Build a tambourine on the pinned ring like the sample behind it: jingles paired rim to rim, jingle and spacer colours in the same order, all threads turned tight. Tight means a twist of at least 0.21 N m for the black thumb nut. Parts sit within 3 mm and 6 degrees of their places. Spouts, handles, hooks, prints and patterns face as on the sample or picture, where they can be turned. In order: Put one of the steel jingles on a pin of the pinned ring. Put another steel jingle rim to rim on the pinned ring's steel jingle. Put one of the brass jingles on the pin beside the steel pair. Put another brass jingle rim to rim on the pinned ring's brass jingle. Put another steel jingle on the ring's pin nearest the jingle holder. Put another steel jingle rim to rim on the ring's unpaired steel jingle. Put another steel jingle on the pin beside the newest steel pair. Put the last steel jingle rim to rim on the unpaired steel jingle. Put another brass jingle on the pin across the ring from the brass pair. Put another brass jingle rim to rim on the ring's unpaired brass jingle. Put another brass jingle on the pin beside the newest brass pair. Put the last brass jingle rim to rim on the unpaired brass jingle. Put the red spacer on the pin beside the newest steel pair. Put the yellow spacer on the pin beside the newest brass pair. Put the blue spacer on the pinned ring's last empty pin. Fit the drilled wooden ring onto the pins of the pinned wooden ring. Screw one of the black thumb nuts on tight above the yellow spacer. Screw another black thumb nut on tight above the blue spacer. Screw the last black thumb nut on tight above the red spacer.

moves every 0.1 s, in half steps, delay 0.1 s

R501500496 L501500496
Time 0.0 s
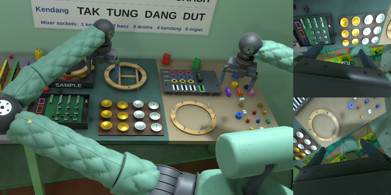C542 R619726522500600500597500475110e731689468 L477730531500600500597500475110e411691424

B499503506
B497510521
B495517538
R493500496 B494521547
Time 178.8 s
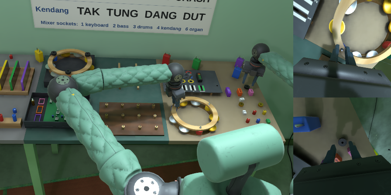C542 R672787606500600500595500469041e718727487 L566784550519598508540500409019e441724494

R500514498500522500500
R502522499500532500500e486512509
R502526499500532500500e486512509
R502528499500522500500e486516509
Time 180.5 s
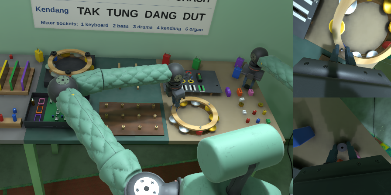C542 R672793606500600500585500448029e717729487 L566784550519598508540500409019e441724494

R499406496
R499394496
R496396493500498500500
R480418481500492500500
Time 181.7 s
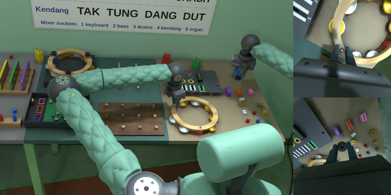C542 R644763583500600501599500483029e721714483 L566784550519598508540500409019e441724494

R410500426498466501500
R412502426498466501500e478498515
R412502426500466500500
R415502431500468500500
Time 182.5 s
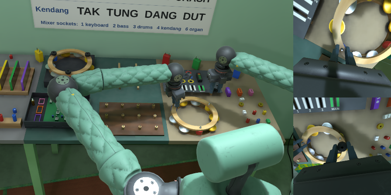C542 R611766557500600501597500526029e716714486 L566784550519598508540500409019e441724494

R495530495
R500518498500500500500
R500510498
hold
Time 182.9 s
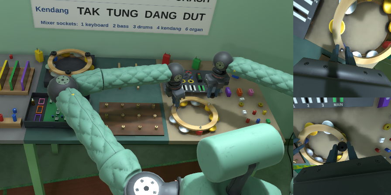C542 R609772556500600500596500528029e716717487 L566784550519598508540500409019e441724494

R502502499
hold
hold
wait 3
R500512498
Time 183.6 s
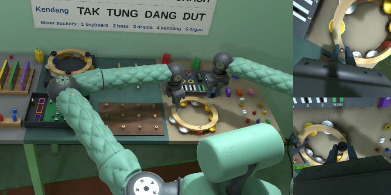C542 R609772556500600500596500528029e716717487 L566784550519598508540500409019e441724494

R500524498
R500536498e495514505
R500538498
R500532498
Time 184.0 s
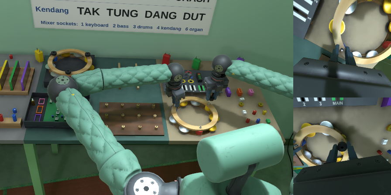C542 R609777556500600500596500528029e715719488 L566784550519598508540500409019e441724494

R500520498
R500510498
hold
hold
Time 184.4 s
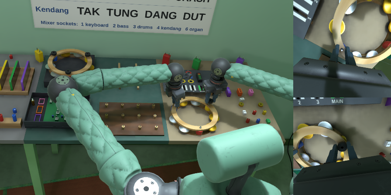C542 R609781556500600500596500528029e715721488 L566784550519598508540500409019e441724494

R500502498
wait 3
R501502496
R501506496
R502508499
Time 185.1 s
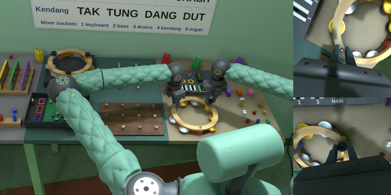C542 R609781556500600500596500528029e715721488 L566784550519598508540500409019e441724494

R502508499
R500508498
R500508498
R500508498
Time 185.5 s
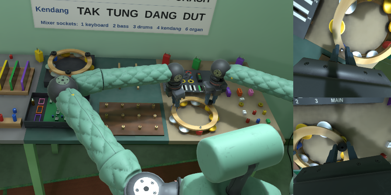C542 R609783556500600500596500528029e716722488 L566784550519598508540500409019e441724494

R502508499
hold
hold
R500506498500542500500
R500506498500586500500
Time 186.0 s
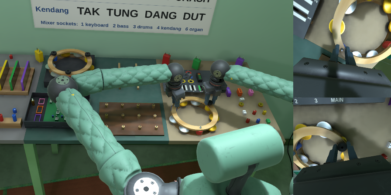C542 R609784556500600500596500528029e716722488 L566784550519598508540500409019e441724494

R500506498500606500500e493496504
R500506498500606500500
R500506498500608500500
R501506496500610500500e493494503
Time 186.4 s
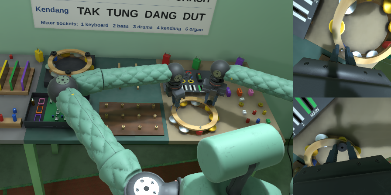C542 R609784556500600500593500462029e715721488 L566784550519598508540500409019e441724494

R500506498500608500500
R500506498500610500500
R500506498500606502500
R500506498500606502500e495496503
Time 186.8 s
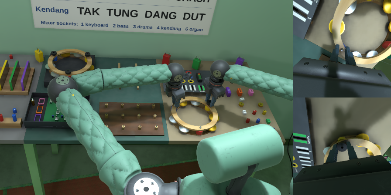C542 R609784556500600500539500408029e715719488 L566784550519598508540500409019e441725494

R500506498500610500500
R500506498500610500500
R500506498500610502500
R502506499500608502500e496490501
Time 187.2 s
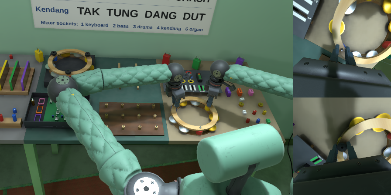C542 R609784556500600500464500407029e714717488 L566784550519598508540500409019e441724494

R502506499500610500500
R502506499502610500500
R500506498502610500500
R502506499500610500500
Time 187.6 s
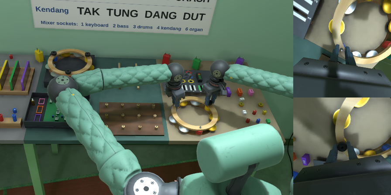C542 R609784556500600500409500458029e714713488 L566784550519598508540500409019e441724494

R502506499502610500500e493492503
R502506499502608500500
R502506499502606500500
R502506499502610500500e493492503
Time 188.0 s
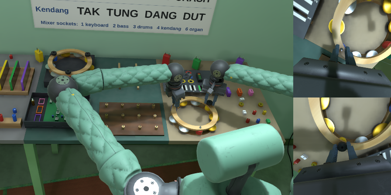C542 R609784556500600500406500533029e714711487 L566784550519598508540500409019e441724494

R502506499502608500500
R502506499502602500500e491488502
R502506499502564500500
hold
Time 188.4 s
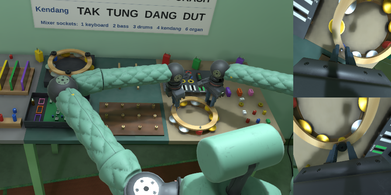C542 R609784556500600500455500589029e713708487 L566784550519598508540500409019e441724494

hold
R503506497502502500500
hold
hold
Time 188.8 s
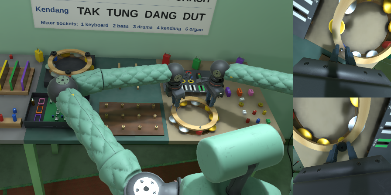C542 R609784556500600500465500594029e713707487 L566784550519598508540500409019e441724494

R500500498500500500500
hold
hold
hold
R503500497500500500510 L502500499500500500488
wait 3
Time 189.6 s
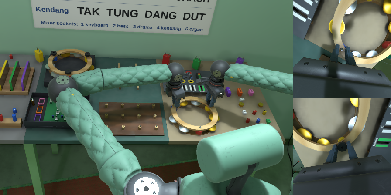C542 R609784556500600500465500594038e713707487 L566784550519598508540500409017e441724494

R500502498500498500500 L501502496500500500497
R500504498502464500500
R500504498502422500500
R500504498500398500500 L500502498500500500509
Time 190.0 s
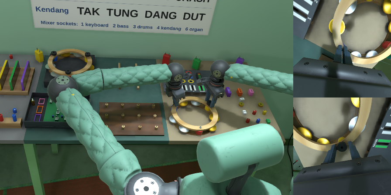C542 R609784556500600500457500590039e713708487 L566784550519598508541500409005e441724494

R500502498500392500500e496522507
R502502499500392500500
R502500499500394500500
R500502498500392500500e497518505
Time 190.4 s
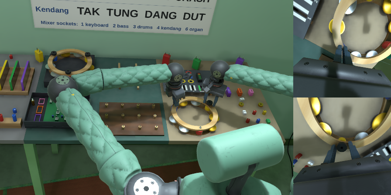C542 R609784556500600500407500536039e714712487 L566784550519598508541500409005e441724494

R500500498502390500500
R500500498502390500500
R502500499500392500500
R502502499500392500500e494518507
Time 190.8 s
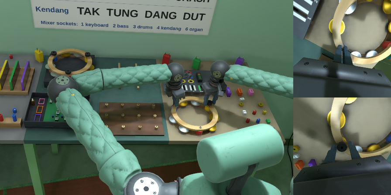C542 R609784556500600500409500459039e714715487 L566784550519598508540500409006e441725494

R500500498500392500500
R500500498500392500500
R500502498500392500500e495512505
R500502498500390500500
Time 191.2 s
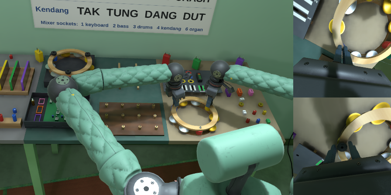C542 R609784556500600500464500407039e715718488 L566784550519598508541500409006e441724494

R500500498500392500500
R501502496500390500500
R500500498502394500500e497512503
R500500498500394500500
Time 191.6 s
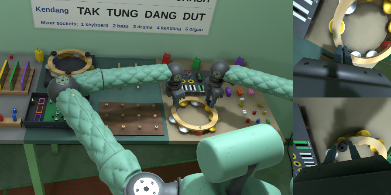C542 R609784556500600500541500409039e715720488 L566784550519598508541500409006e441725494

R500500498500392500500
R500502498500392500500
R502500499500392500500e497512503
R500500498500392500500
